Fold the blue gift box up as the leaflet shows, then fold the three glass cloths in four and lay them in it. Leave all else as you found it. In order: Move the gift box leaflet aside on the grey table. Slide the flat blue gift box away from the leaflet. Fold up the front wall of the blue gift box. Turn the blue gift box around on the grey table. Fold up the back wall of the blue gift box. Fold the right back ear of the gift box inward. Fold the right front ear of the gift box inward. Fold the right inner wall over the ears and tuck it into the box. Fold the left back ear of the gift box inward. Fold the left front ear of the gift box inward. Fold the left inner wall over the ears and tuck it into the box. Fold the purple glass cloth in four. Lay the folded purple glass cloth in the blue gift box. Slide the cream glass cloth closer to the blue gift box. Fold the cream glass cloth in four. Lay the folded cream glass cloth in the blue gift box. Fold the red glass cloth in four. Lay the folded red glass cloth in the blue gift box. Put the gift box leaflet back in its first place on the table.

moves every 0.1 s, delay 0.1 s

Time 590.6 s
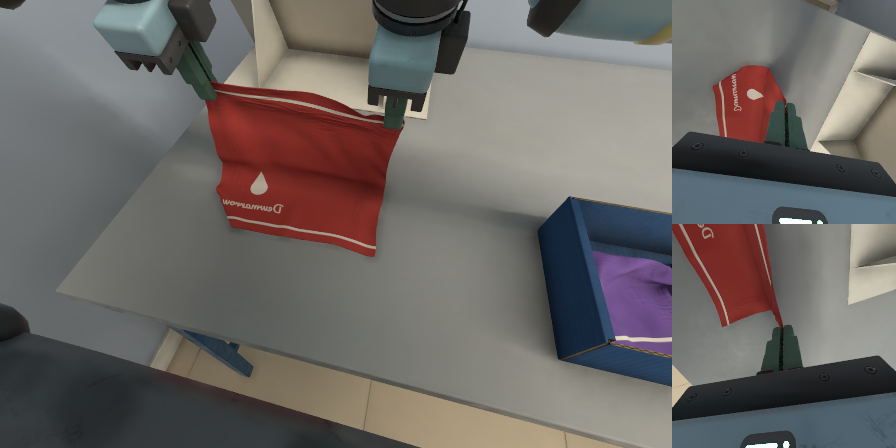C555 R514558326506597525524474594002e577514275 L457558341506597525524474594002e385525300 E514555

R500478501496500500500 L500478500497500501500e508487502
R500473500495500501500 L500473500496500501500e510483502
R500471498495500501500 L500471498495500501500
R499471495495500501500 L499472495494501502500
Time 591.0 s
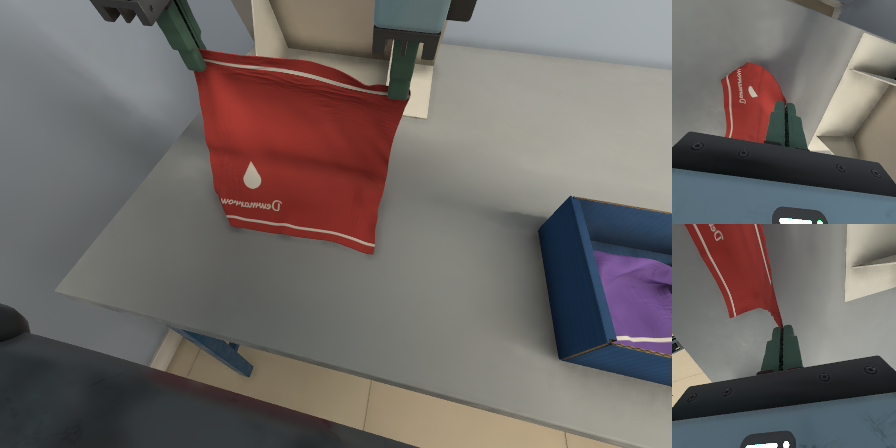C555 R514548326505598519524481595002e575510275 L457548341505598520524480595002e387520300 E514555

R498472492495500501500 L498472492494501502500
R497474488495500501500 L497473488495500501500
R496475484494500501500 L496475485495500501500
R495477482494500502500 L495478482494500502500
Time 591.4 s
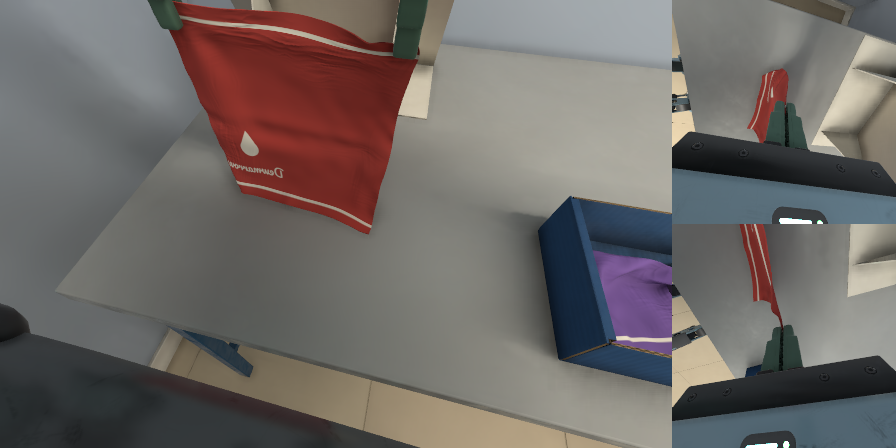C555 R513536322503599511524489596002e571505274 L456536337503599511525488596002e391514301 E514555

R494481478494500502500 L495481478494500502500
R494486476494500501500 L494485476494500502500e497488493
R495491479495500501500 L494490479495500501500e495488492
R497494485496500501500 L496495485497500501500e496492494
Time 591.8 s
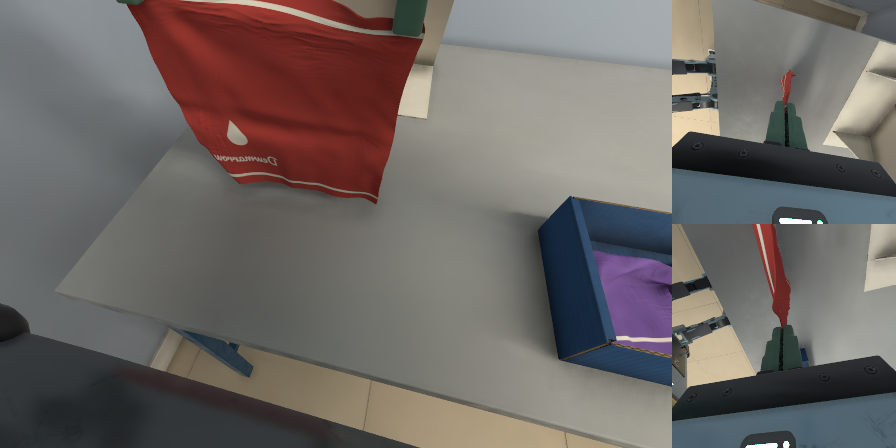C555 R510528312501600502524498597002e570501272 L454528327500600503525497597002e391510299 E514555

R499497493 L499498493498500501500e497496496
L500500498
hold
hold
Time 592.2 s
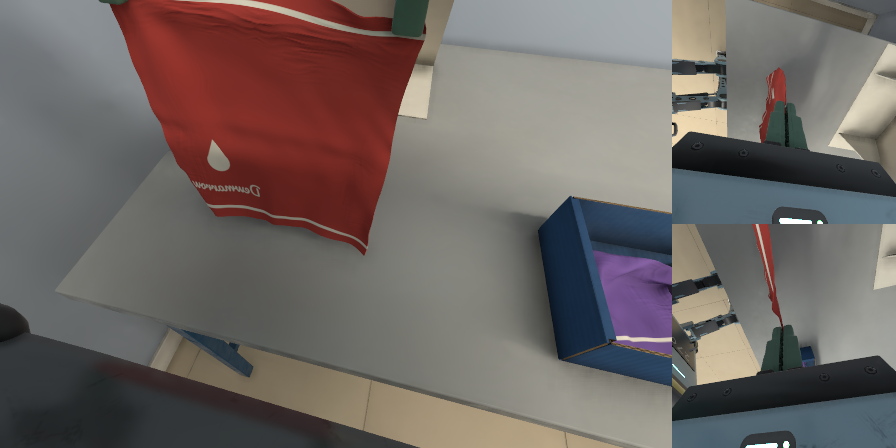C555 R510527310500600500524500597002e570501272 L453527324499600500525500597002e390507297 E514555

hold
hold
hold
hold
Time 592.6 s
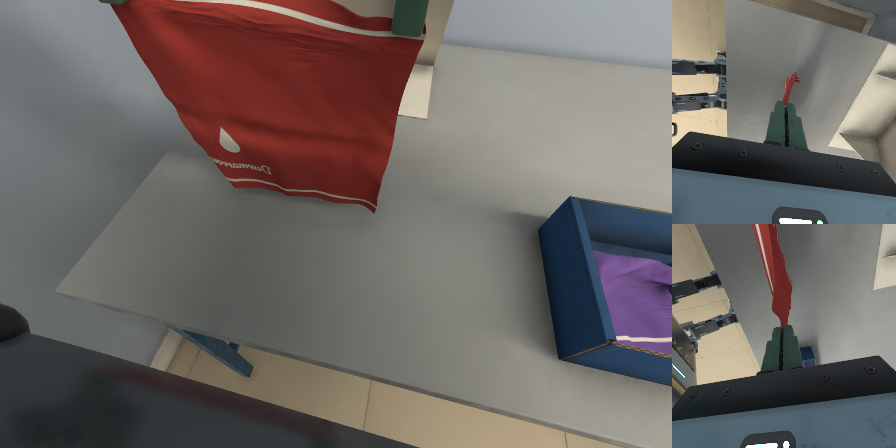C555 R510527310500600500524500597002e570501272 L453527324499600500525500597002e390507297 E514555

hold
hold
hold
hold
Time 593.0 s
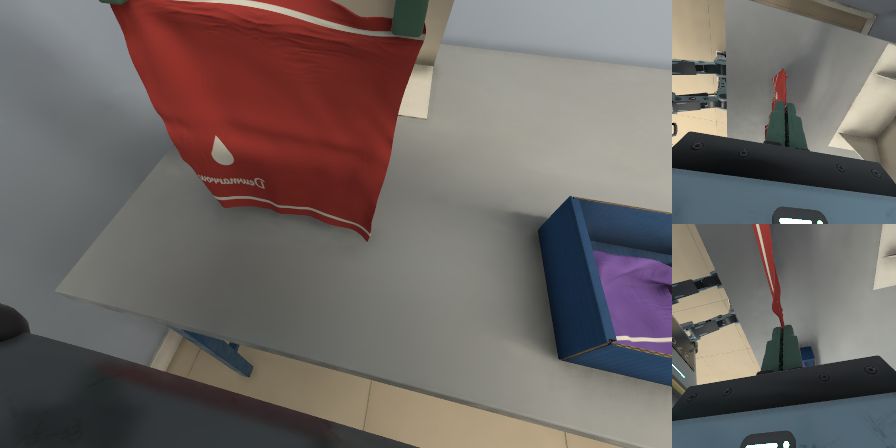C555 R510527310500600500524500597002e570501272 L453527324499600500525500597002e390507297 E514555

hold
hold
hold
hold
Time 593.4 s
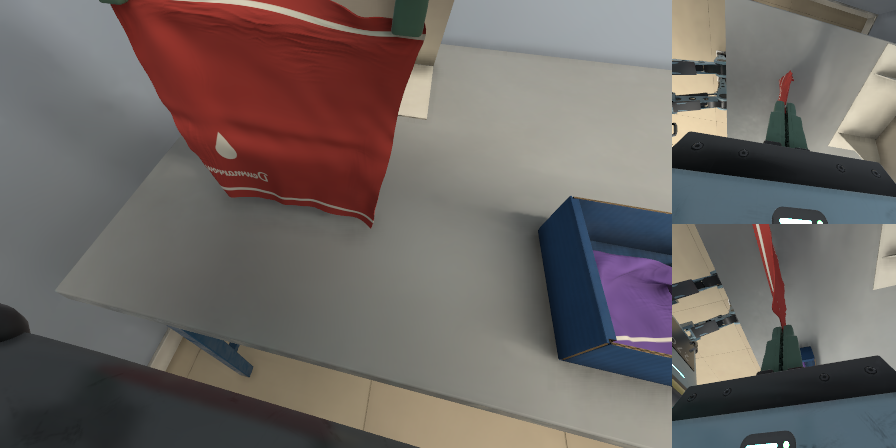C555 R510527310500600500524500597002e570501272 L453527324499600500525500597002e390507298 E514555

hold
hold
hold
hold
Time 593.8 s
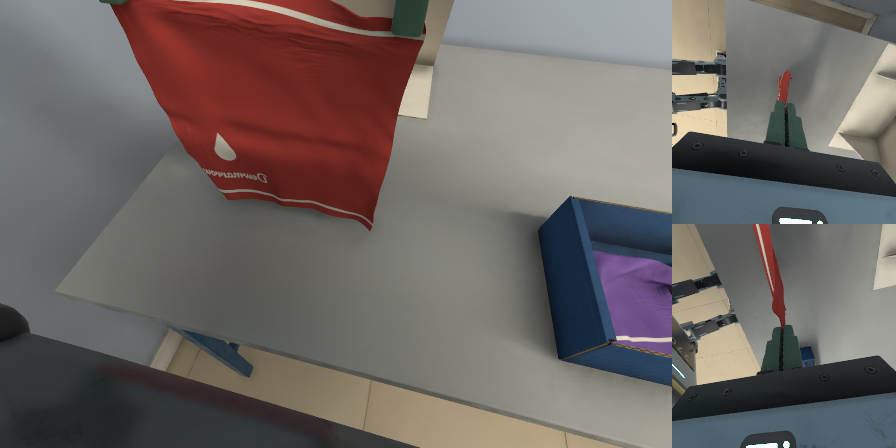C555 R510527310500600500524500597002e570501272 L453527324499600500525500597002e390507298 E514555

hold
hold
hold
hold
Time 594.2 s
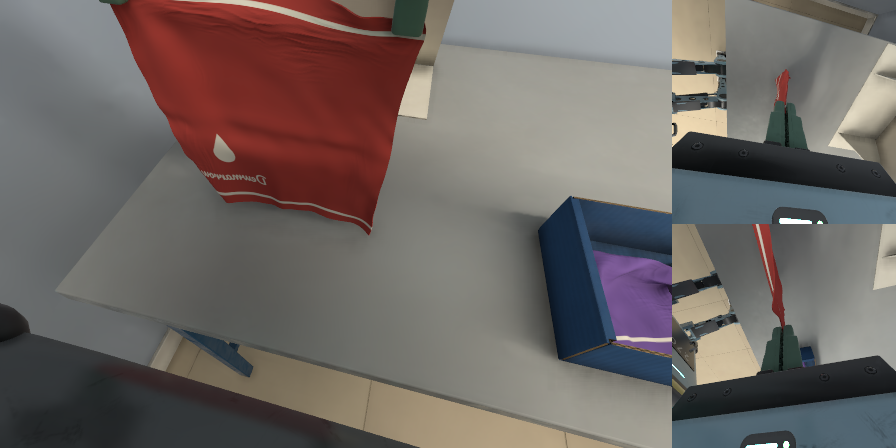C555 R510527310500600500524500597002e570501272 L453527324499600500525500597002e390507297 E514555

hold
hold
hold
hold
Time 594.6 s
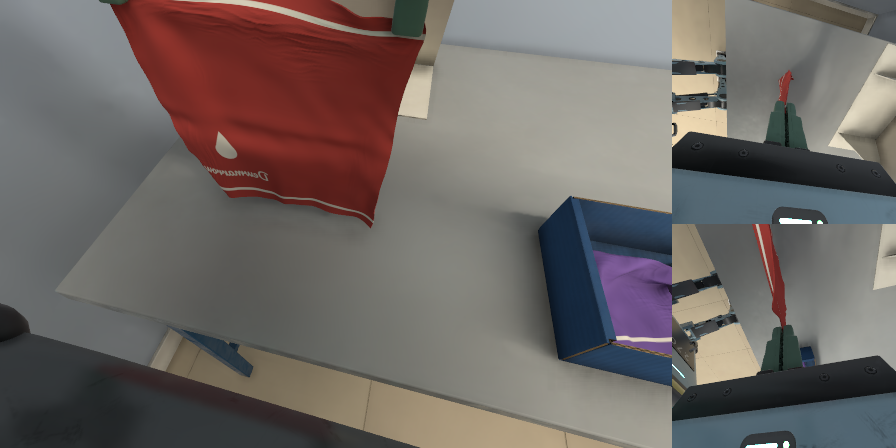C555 R510527310500600500524500597002e570501272 L453527324499600500525500597002e390507297 E514555

hold
hold
hold
hold
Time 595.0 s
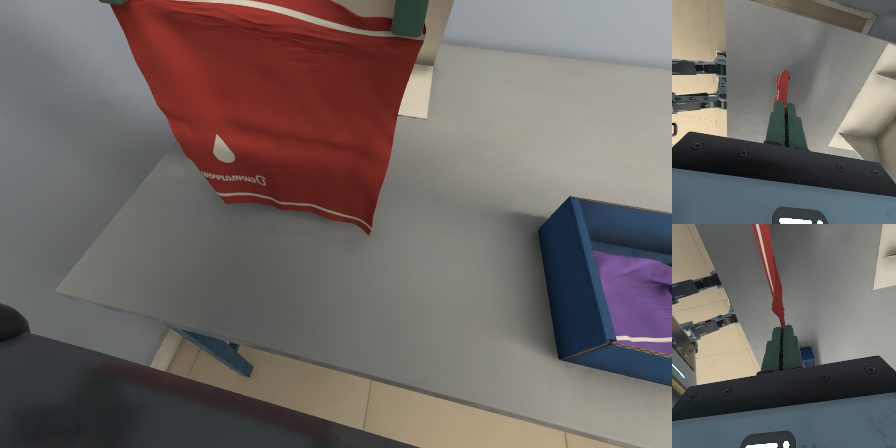C555 R510527310500600500524500597002e570501272 L453527324499600500525500597002e390507297 E514555

hold
hold
hold
hold
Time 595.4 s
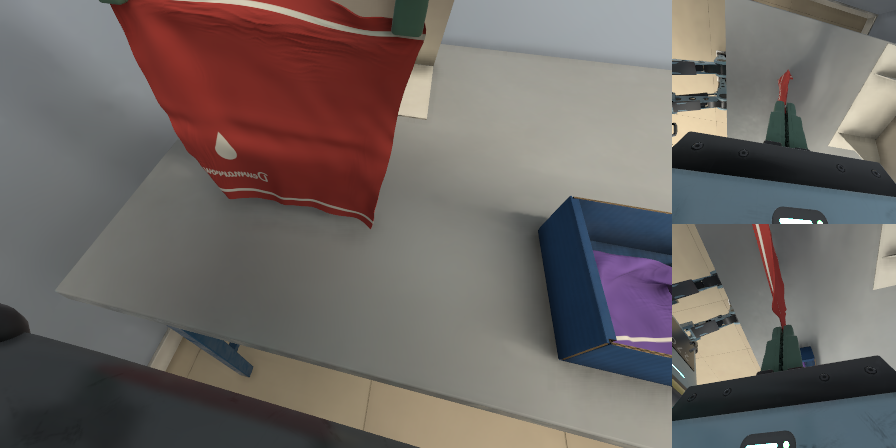C555 R510527310500600500524500597002e570501272 L453527324499600500525500597002e390507297 E514555

hold
hold
hold
hold
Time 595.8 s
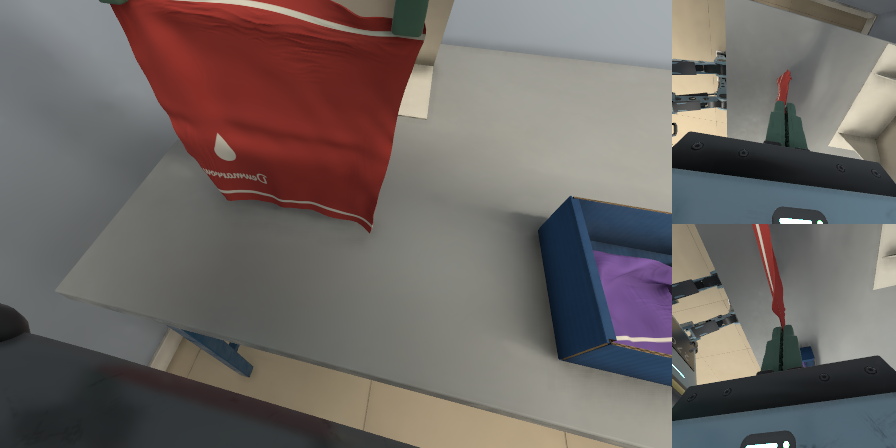C555 R510527310500600500524500597002e570501272 L453527324499600500525500597002e390507297 E514555

hold
hold
hold
hold
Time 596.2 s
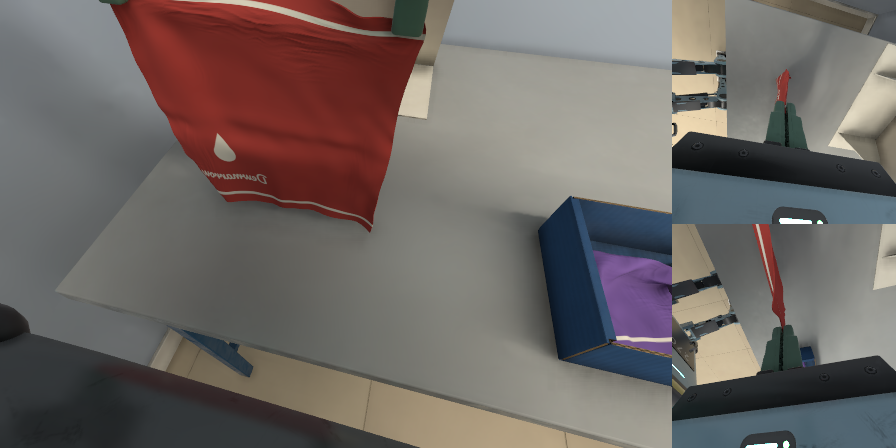C555 R510527310500600500524500597002e570501272 L453527324499600500525500597002e390507297 E514555

hold
hold
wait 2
R500506500 L500505500
R500512501 L500512501
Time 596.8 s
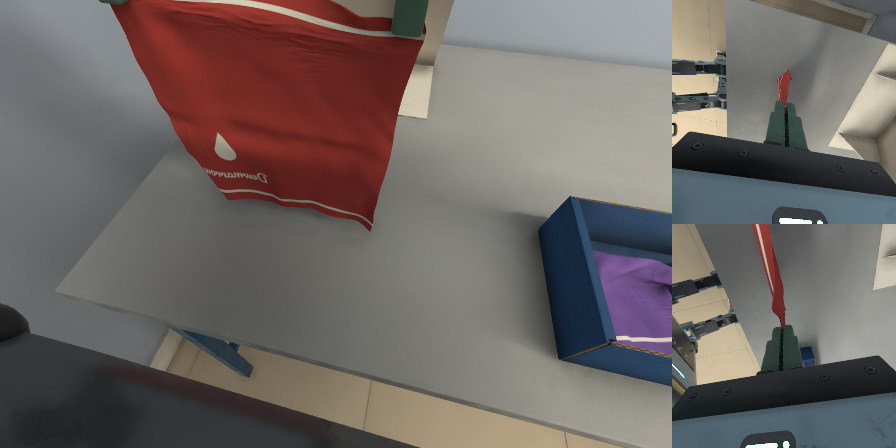C555 R510527310500600500524500597002e570501272 L453527324499600500525500597002e390507297 E514555

R502517506502500499500e505500499 L501517507501500499500
R503519512503500499500 L503519512503500499500
R504519515504500499500 L504519515505500499500
R504519516505500499500 L504519517505500499500
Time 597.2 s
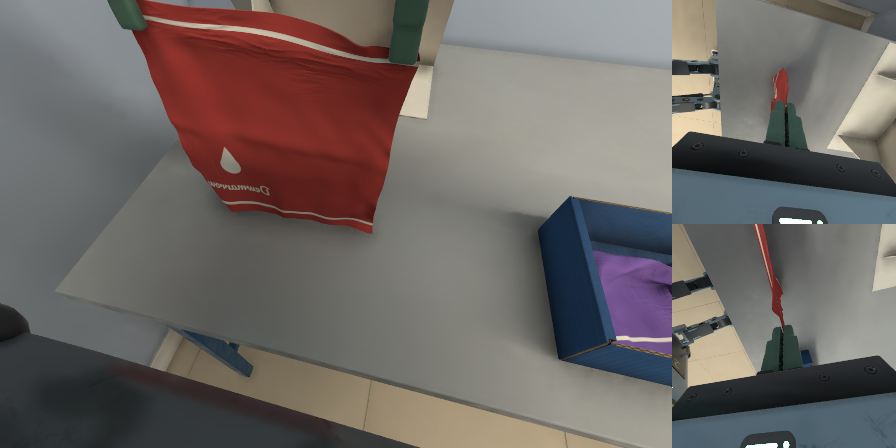C555 R510534312501600502524497597002e572502272 L454534327500600503525498597002e389511298 E514555

R504518517505500499500 L504518517504500498500
R504518518504500499500 L504518517504500498500
R504518517504500499500 L504518517505500499500
R504519517505500499500 L504519517504500499500
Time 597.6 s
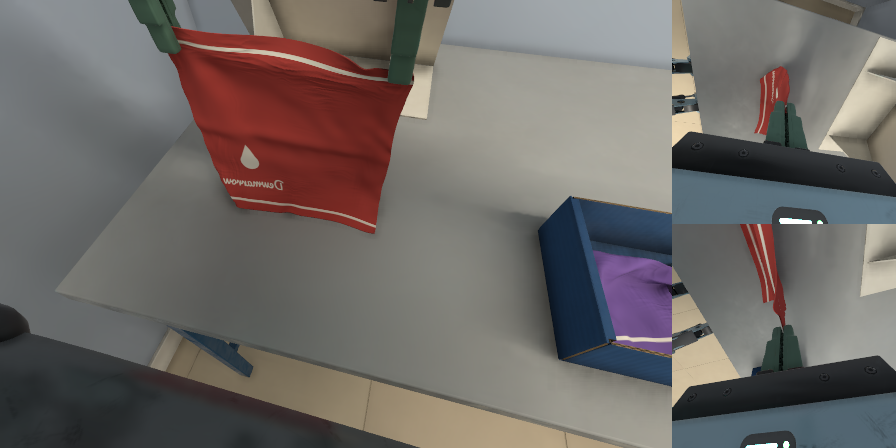C555 R512542320503600509524491597002e573506274 L456542335502600509525490596002e389515300 E514555

R505518517505500499500 L504518517504500499500
R505518516504500499500 L504518516504500499500e499505501
R504518516504500499500 L505518516505500499500
R504518517504500499500 L504518517505499499500
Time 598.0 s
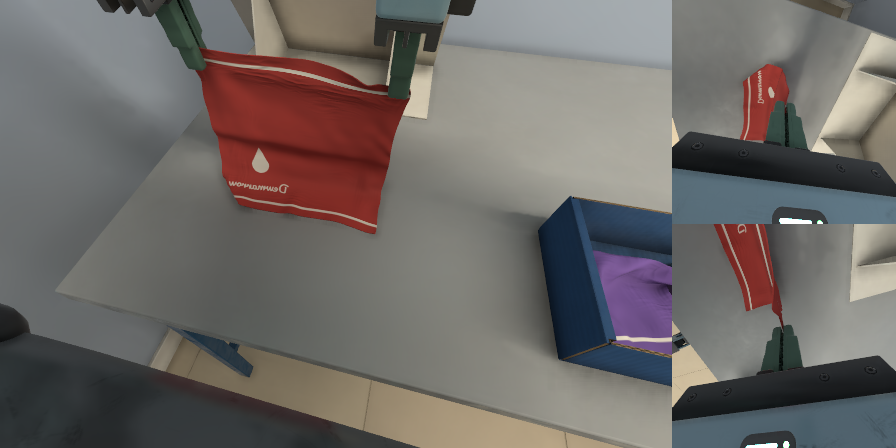C555 R514550327505599515524484596002e574510275 L458550342504599515525484596002e389518301 E514555

R504519517504500499500 L504519517504500499500
R504518517504500499500 L504518517504500499500
R504518517505500499500 L504517517504500499500
R504516517505500499500 L504516517504500499500
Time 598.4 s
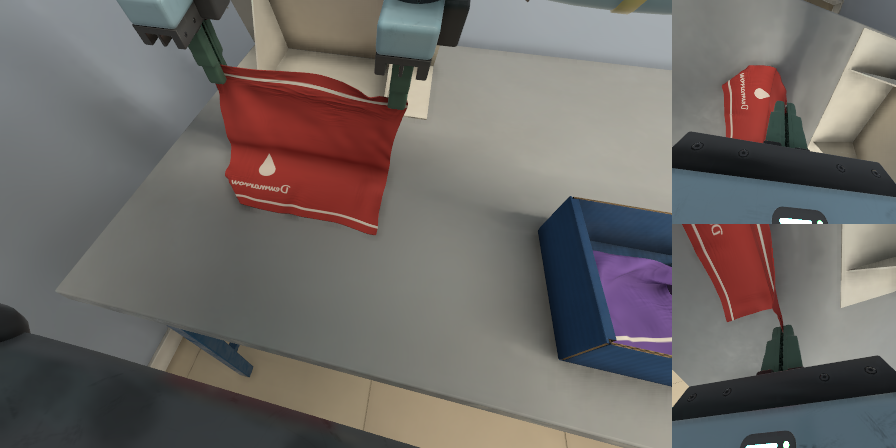C555 R516558334506598521523478595002e573514277 L459558349505598522524478594002e390522303 E514555

R504513513 L504513514504500499500
R503509509502500500500 L502509509503500499500
R501504505 L501504505
L500501501
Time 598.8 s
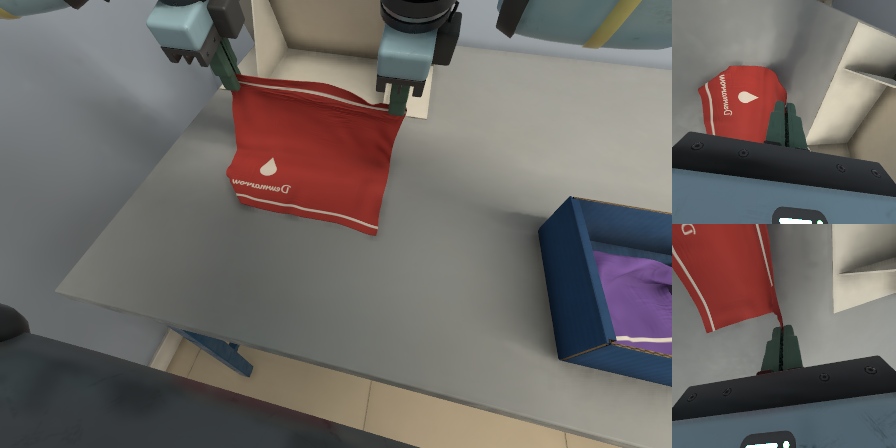C555 R517564340507596526523473594002e573518277 L461564355506596527524473593002e391525304 E514555

hold
hold
hold
R498502495501500499500 L498502496501500500500
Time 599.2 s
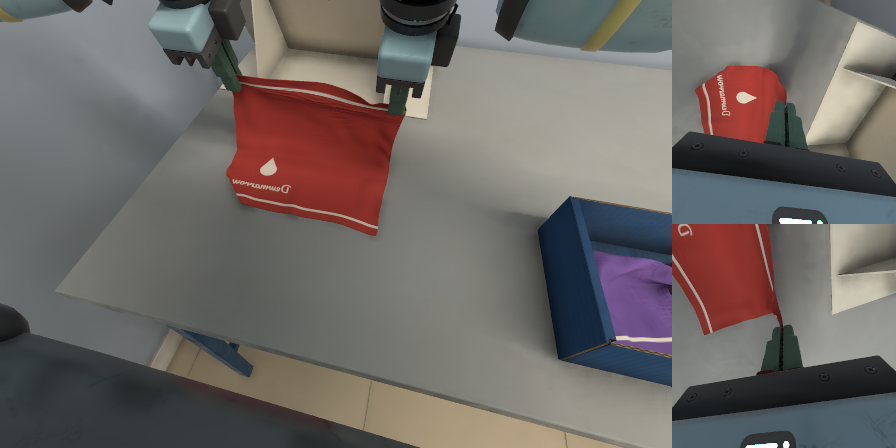C555 R517565341507596526523473593002e573518278 L461564356506596527524472593002e391525304 E514555

R496504491502500499500 L496504492
R494506486 L494507487502500499500
R494508483502500500500 L494509484503500499500
R494510482502500499500 L494510483503500500500e485501490
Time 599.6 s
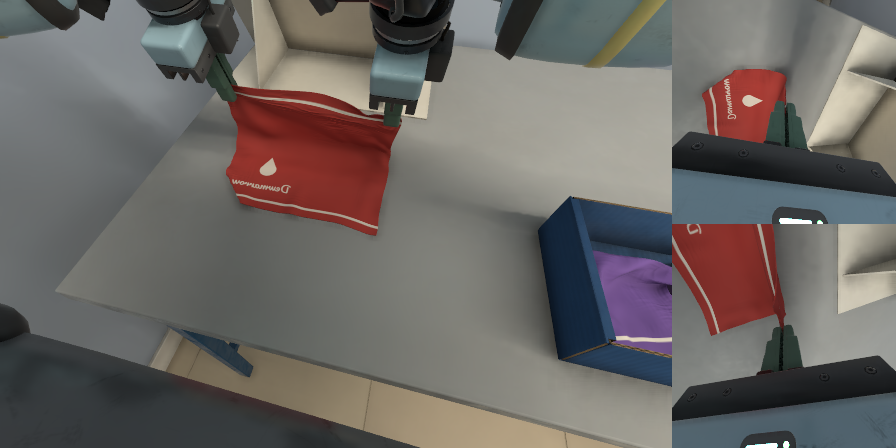C555 R515567336508596528523471593002e575518277 L459567351507595529524470592002e388526302 E514555

R494510482502500499500 L494510483502500500500
R495511483502500500500e505498498 L495511483502500499500
R495512483503500500500 L495512483502500499500
R496513483503500499500 L496513484502500500500
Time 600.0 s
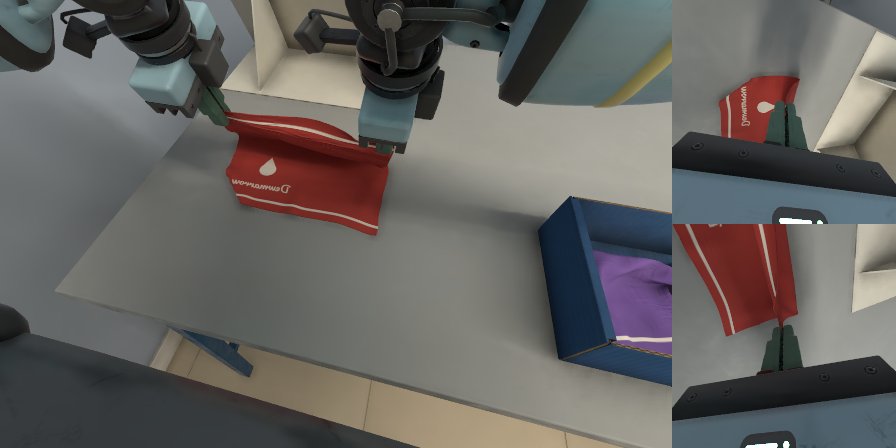C555 R513571328508594532523467592002e577518277 L457572344508594533524466591002e381528298 E514555

R496515484502500499500 L496514485502500500500
R497516486502500500500 L496515487503500499500
R497516486502500500500 L497516487
R497517487502500499500 L497517488502500500500
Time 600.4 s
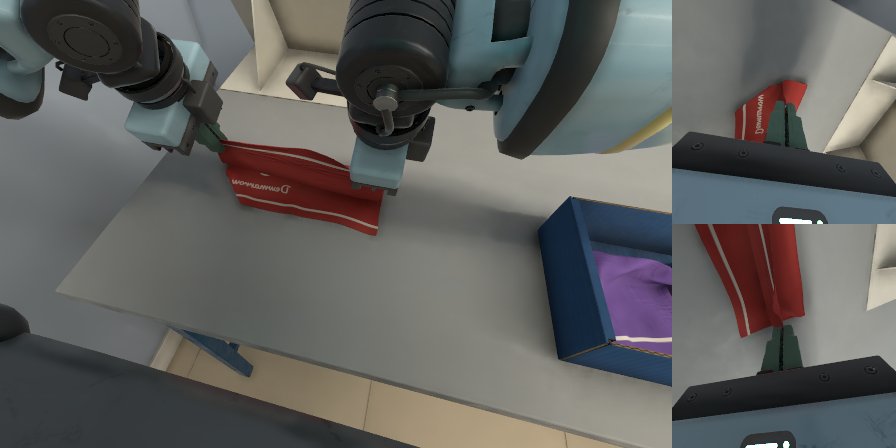C555 R511578321509593536522463590002e579519276 L455578337509593536523463590002e377531295 E514555

R497518488 L497518489502500500500
R497519489501500499500 L497519489502499499500
R498519490502500499500 L497518490
R498515492 L498514493501500500500
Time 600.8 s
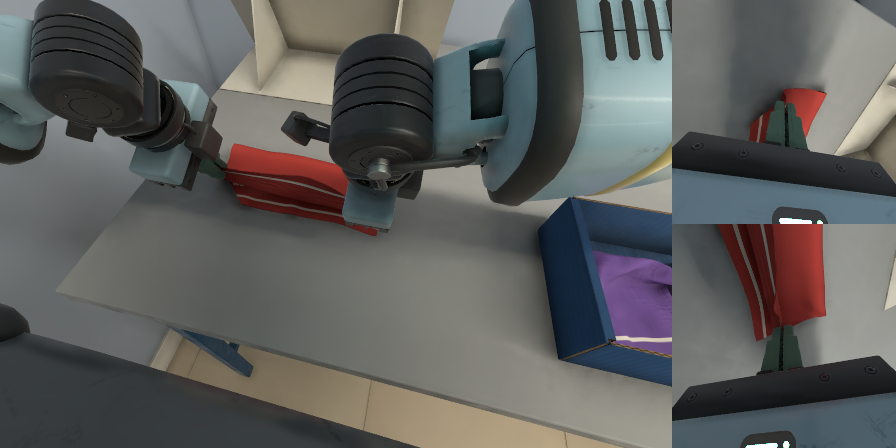C555 R510586316510592538522461589002e578522277 L454586332510592539522460589002e374534293 E514555

R499510495501500500500 L499510496
R500505498 L499505498
hold
R500500500
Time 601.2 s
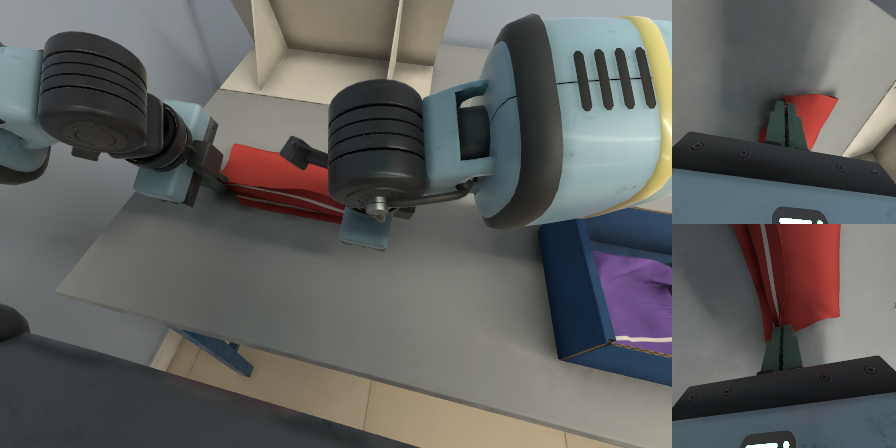C555 R509590314510591539522459589002e578525278 L453589330510592539523460589002e373537292 E514555

L500500500
L500500500501500500500
hold
hold
R500500499498500501510 L500500500498500501510
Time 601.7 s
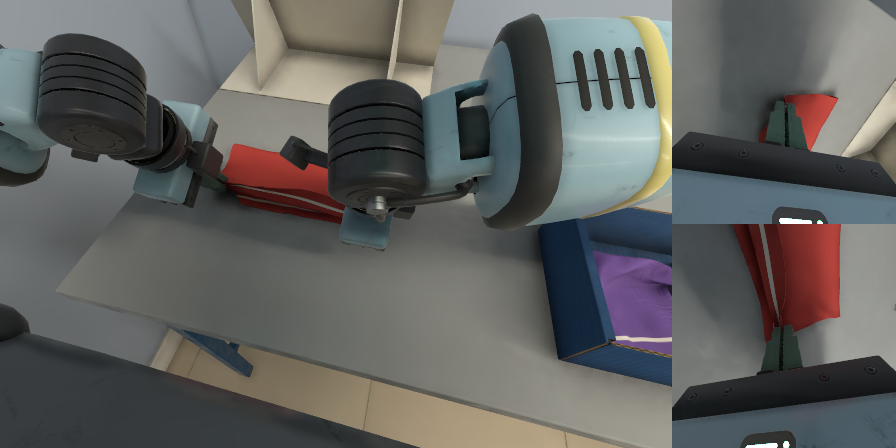C555 R509590314510591539522459589002e578525278 L453589330510591540523459588002e372537292 E514555

R499500499496500501508 L500500499495500501508
R499501498494500501500 L500501498493500501500
R498501497492500502505 L500501497492500502506
R499500497491500502500 L501500496492500502500
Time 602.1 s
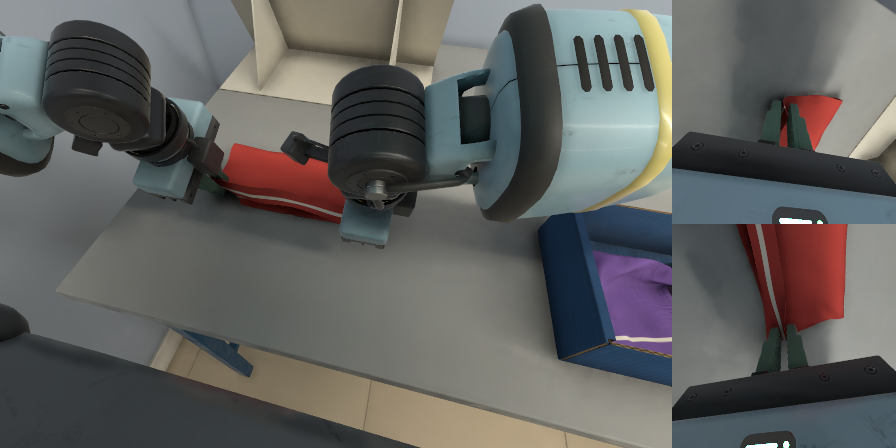C555 R509590313509594533522466591010e578525278 L453590330508594532523467591010e373536293 E514555

R499500497491500502508 L500500496491500502508
R498500496491500503500 L499501495491500502500e507494505
R498501495491500503504 L499501495491500502504
R499501494491500502500 L499501494491500502500
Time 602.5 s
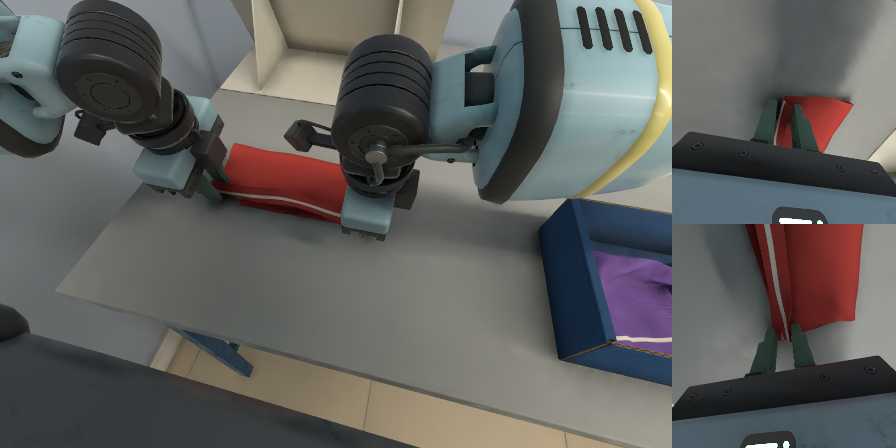C555 R508590312505598519524480595024e579527278 L453590328505598520524480595023e376535295 E514555

R498501494492500502505 L499501494491500502505
R498501493492500502500 L499501493492500502500
R498501492492500502506 L498501491492500502506
R497501489493500501500 L497501489493500502500
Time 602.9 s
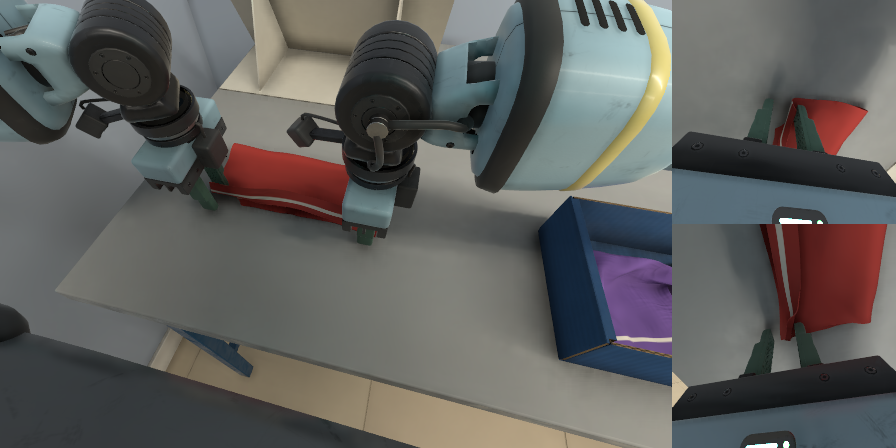C555 R508590309502600507524493597034e579530278 L452590325502600507524493597034e378534296 E514555

R497501486494500501505e500500500 L496501487494501502505
R497499486495500501500 L497499486495500501500
R498496488 L497496488497500501500
R498493491 L498492491
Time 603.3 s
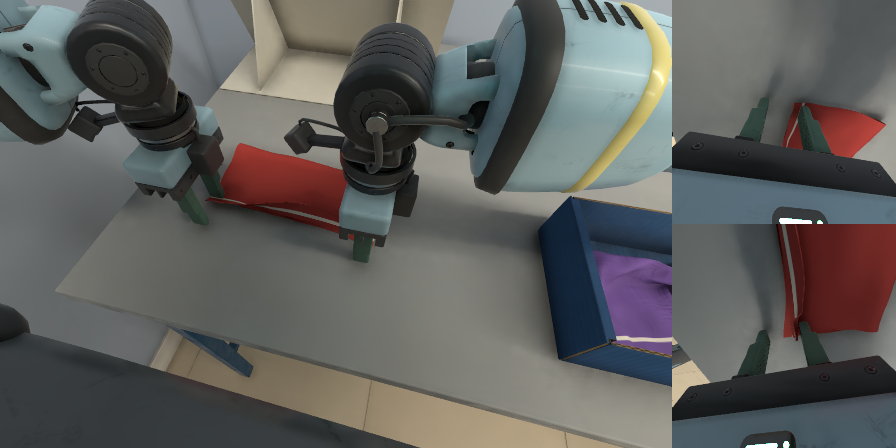C555 R506590303500600498524502597040e579530278 L451590319499600498524502597039e378534296 E514555

R499489495 L498489495501500500500
R499487497501500500500 L499488497502500499500
R499487498 L500487498
R500487501501500499500 L500487500
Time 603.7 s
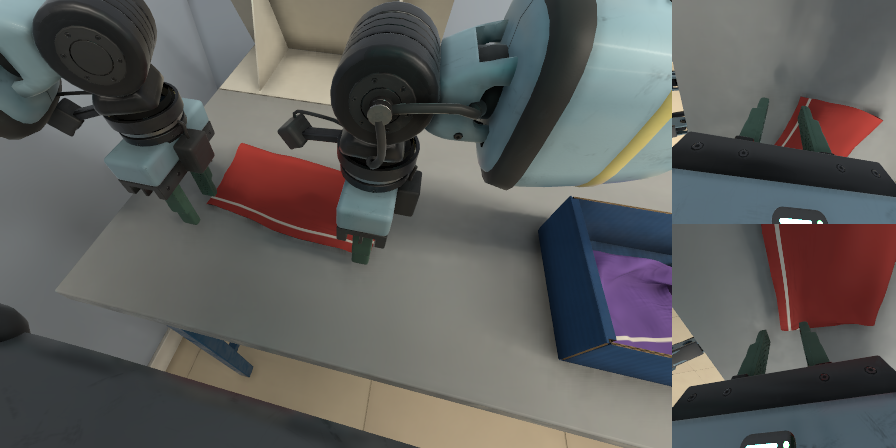C555 R506585301500600499524501597040e579528278 L450585317500600500525500597039e377533295 E514555

R501487503 L501487503
R500487503 L501487503
R500487503 L501487503
R501490502 L501490502
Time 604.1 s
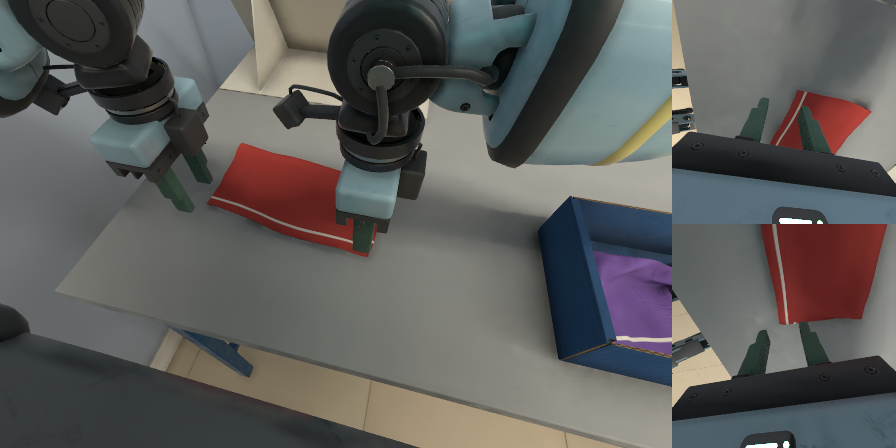C555 R506579302501600500524500597040e578525278 L451579318500600500525500597039e377531295 E514555

R501494502 L500494502
R500497501 L500497501
hold
hold
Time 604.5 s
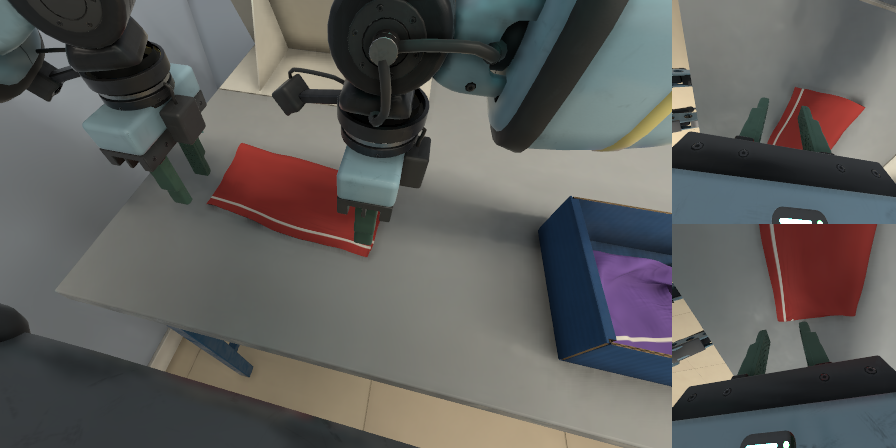C555 R506577303501600500524500597040e578523277 L451577318500600500525500597039e378530295 E514555

hold
R510496498500500501504 L500501502500497500500
R522490495500500501511 L501501505500493500500e501497501
R535485493 L502501506500489500500e502497502
R542482492500500499507 L501501507500486500503e501499502
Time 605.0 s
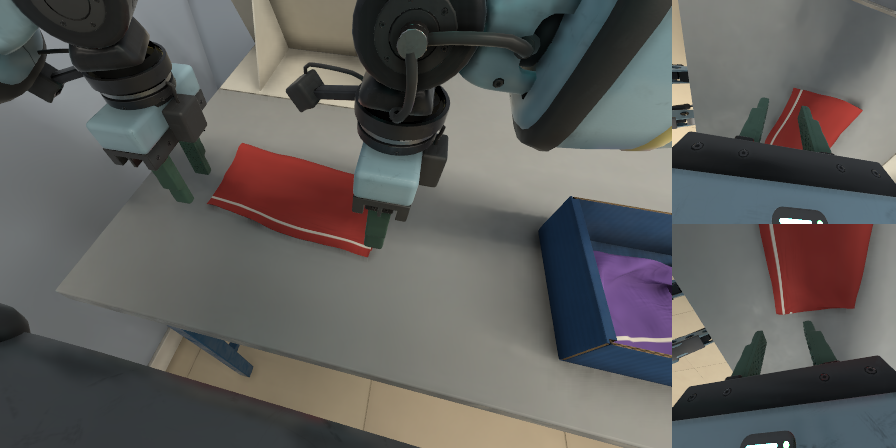C555 R511575302500600500524500597051e583523276 L451577319500600500520500598039e378530296 E514555

R544481491 L500502508500485500500e502500502
R544481490500500500505 L501501508500486500500e503499503
R546486489 L502502507499486500500e502499503
R548490489500501500505 L502502508499485500500
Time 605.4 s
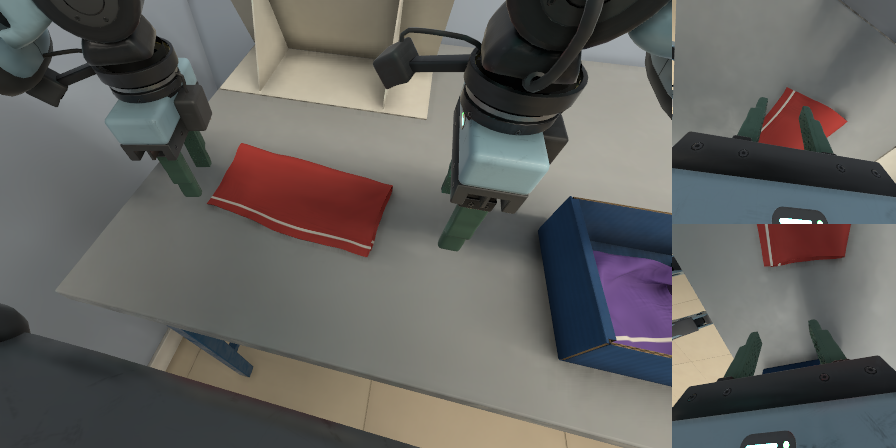C555 R529567298500600500524500597063e599520266 L451578323500600500499500600042e379529297 E514555

R548495489e535501468 L501502508500486500500
R548499489499500500504 L501502508500486499500
R548500488 L501502508500485499500
R548500488500500499504 L501502508499486500500
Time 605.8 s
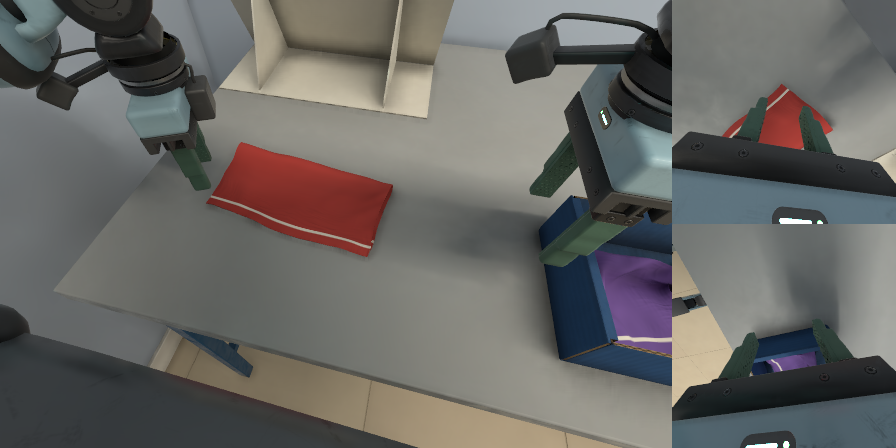C555 R550564292500600500525500597072e615520252 L452578326501600499476501597042e380529297 E514555

R548500489500500499500 L501502507499486500500
R548500489500500500505e523505461 L501502507500486500500
R547500488 L501502508500486500500
R548499488500500499504 L502502508499485500500
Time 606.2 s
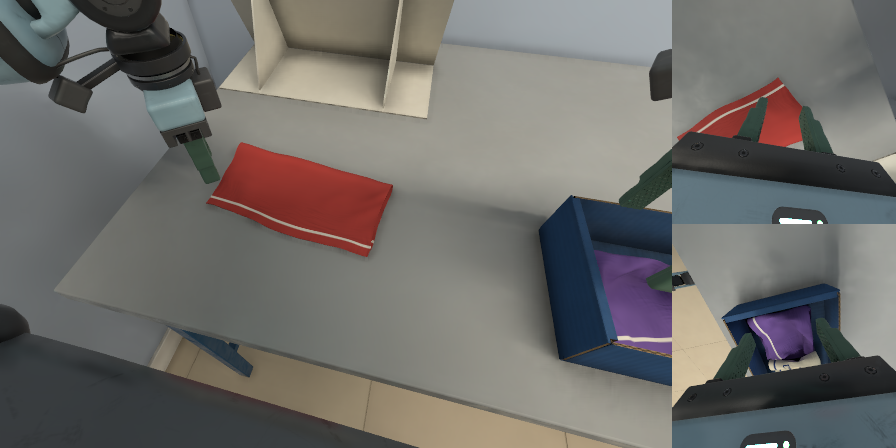C555 R572564287500600500524500597081e627525235 L452579330501600499456502590042e381529298 E514555

R548500489 L501502508499485500500
R548500489500500500505 L501501508500486500503
R548500488 L501502507500486500500
R548499488500500499504 L502502507500486499500
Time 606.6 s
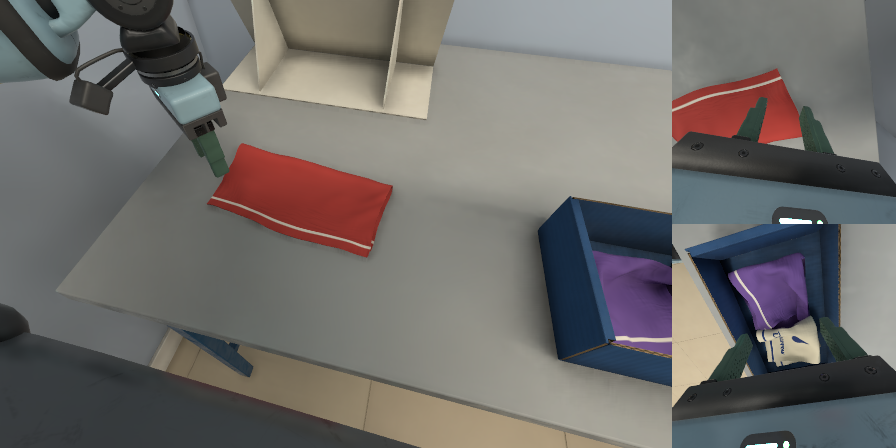C555 R593564282500600500524500597090e633529219 L453581333501600498437502577045e383530300 E514555

R548500488 L502503508500486499500e503498502
R548500489500500500504 L502505508499486500500e503499502
R549500488 L502507507499486500500e504502503
R548500488 L502509507500485500500e504502503
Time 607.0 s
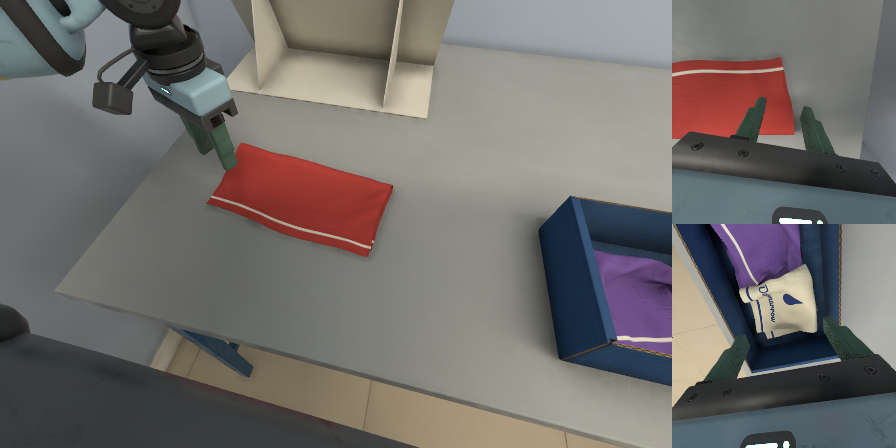C555 R614564276500600500524500597098e635532206 L454582336502600498421503562045e384530301 E514555

R547503489 L502511507500485500500e504503503
R545505489 L502512507500487499500e501504501
R536507491 L502515505500491499500
R524506494500500499503 L501515502500494500500
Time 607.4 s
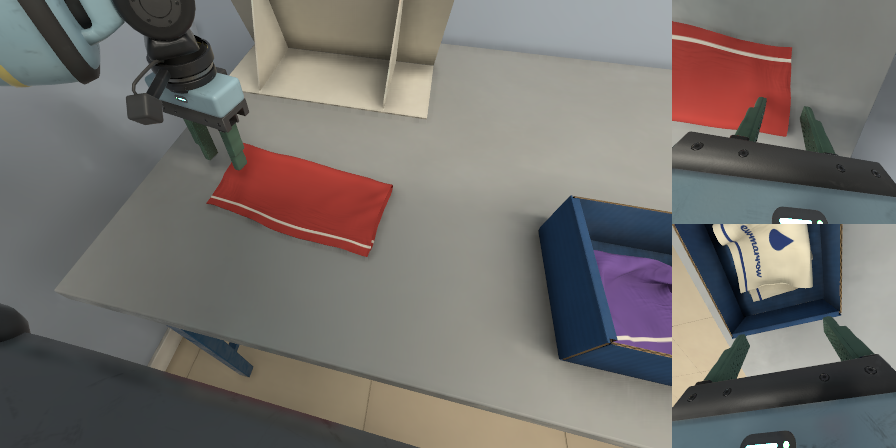C555 R635565271500600500524500597098e636534197 L455587340503600498410504543045e386531302 E514555

R512504498 L500510501
R504501500
hold
hold
